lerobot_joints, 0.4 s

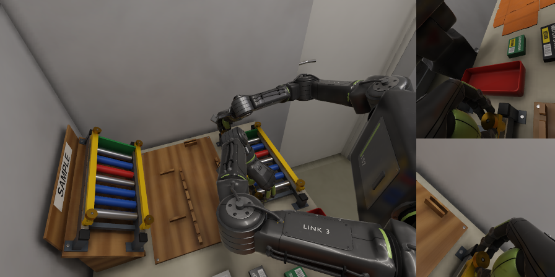R joints 55 46 -62 102 30 -98 90, 531 -296 96, 1 0 -100, 69 -72 0, 18, tips 14 30 124, 24 63 125, 6 62 125, -10 41 57, -22 42 51. L joints 83 2 -100 80 117 -97 -120, 339 -22 94, 0 0 -100, 96 -29 0, 18, tips 15 -30 124, 25 -63 126, 6 -62 125, -10 -41 57, -22 -41 52. Torso joints 463. Base. Camera 329 420 782, 26 -67 -70, -95 -31 -6
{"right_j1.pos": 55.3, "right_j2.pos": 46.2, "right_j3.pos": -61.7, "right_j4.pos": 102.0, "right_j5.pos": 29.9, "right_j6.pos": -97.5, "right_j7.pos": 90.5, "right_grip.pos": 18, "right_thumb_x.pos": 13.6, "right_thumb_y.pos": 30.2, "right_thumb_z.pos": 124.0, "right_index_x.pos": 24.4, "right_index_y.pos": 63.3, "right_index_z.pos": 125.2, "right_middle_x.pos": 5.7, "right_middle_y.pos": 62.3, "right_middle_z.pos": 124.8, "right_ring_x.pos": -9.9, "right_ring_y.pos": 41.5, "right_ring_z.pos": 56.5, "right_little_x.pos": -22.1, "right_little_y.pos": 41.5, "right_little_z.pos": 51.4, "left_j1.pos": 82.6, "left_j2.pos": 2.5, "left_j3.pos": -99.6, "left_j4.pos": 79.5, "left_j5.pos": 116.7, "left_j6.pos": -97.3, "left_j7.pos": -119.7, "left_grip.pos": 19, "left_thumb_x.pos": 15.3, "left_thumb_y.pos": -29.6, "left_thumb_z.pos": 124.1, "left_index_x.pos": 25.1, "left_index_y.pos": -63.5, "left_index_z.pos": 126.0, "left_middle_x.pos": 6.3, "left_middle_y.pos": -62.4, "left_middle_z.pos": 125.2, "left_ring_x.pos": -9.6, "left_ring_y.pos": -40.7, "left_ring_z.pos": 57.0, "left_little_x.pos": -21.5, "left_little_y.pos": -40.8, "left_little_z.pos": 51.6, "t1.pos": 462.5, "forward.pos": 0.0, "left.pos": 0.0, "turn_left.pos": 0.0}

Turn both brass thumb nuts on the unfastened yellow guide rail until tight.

{"right_j1.pos": 56.0, "right_j2.pos": 42.5, "right_j3.pos": -61.1, "right_j4.pos": 98.7, "right_j5.pos": 29.0, "right_j6.pos": -104.0, "right_j7.pos": 95.8, "right_grip.pos": 3, "right_thumb_x.pos": 20.5, "right_thumb_y.pos": 58.2, "right_thumb_z.pos": 113.9, "right_index_x.pos": 21.7, "right_index_y.pos": 49.4, "right_index_z.pos": 120.5, "right_middle_x.pos": 5.6, "right_middle_y.pos": 50.7, "right_middle_z.pos": 119.9, "right_ring_x.pos": -9.9, "right_ring_y.pos": 43.5, "right_ring_z.pos": 55.5, "right_little_x.pos": -21.5, "right_little_y.pos": 41.0, "right_little_z.pos": 51.8, "left_j1.pos": 82.9, "left_j2.pos": 0.5, "left_j3.pos": -100.0, "left_j4.pos": 78.7, "left_j5.pos": 114.9, "left_j6.pos": -100.8, "left_j7.pos": -125.6, "left_grip.pos": 3, "left_thumb_x.pos": 17.0, "left_thumb_y.pos": -54.7, "left_thumb_z.pos": 115.0, "left_index_x.pos": 21.7, "left_index_y.pos": -48.8, "left_index_z.pos": 121.0, "left_middle_x.pos": 5.4, "left_middle_y.pos": -50.9, "left_middle_z.pos": 120.4, "left_ring_x.pos": -10.7, "left_ring_y.pos": -43.3, "left_ring_z.pos": 55.6, "left_little_x.pos": -21.5, "left_little_y.pos": -41.8, "left_little_z.pos": 50.6, "t1.pos": 462.8, "forward.pos": -0.1, "left.pos": 0.0, "turn_left.pos": 0.0}
